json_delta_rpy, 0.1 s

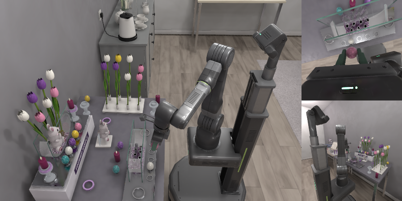R 366 271 213, 21 -5 -98, -18 -98 1, 34. Base. Camera 329 1035 1123, 5 -77 -64, -100 -6 -1

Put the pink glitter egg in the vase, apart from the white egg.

{"arm": {"position": {"x": 1.0, "y": -23.5, "z": -15.6}, "rotation": {"roll": 0.1, "pitch": -0.5, "yaw": 1.3}, "grip": 0.29}}
